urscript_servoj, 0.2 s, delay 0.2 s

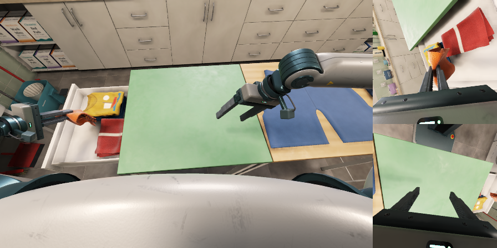R joints 84 60 -94 144 -101 67 81, 395 -175 980, 6 33 -94, -8 94 33, 100. L joints -49 59 39 124 -108 45 -95, 441 516 922, 67 -23 -71, -70 15 -70, 12. Torso joints 762. Base. Head 0 63. Camera 116 1 1467, 45 0 -89, 0 -100 0
servoj([1.4612, 1.0408, -1.6451, 2.5047, -1.7662, 1.1700, 1.4070]) # right
rq_move(55) # right
servoj([-0.8545, 1.0211, 0.6722, 2.1625, -1.8790, 0.7836, -1.6610]) # left
rq_move(231) # left
set_torso([0.762])
set_base([0.000, 0.000, 0.0000])
set_head([-0.0007, 1.1012])

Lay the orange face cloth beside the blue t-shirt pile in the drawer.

servoj([1.4613, 1.0566, -1.6452, 2.5115, -1.7695, 1.1666, 1.3970]) # right
servoj([-0.7938, 0.9477, 0.6471, 2.2284, -2.1848, 0.9060, -1.3472]) # left
rq_move(240) # left
set_base([0.000, 0.000, 0.0001])
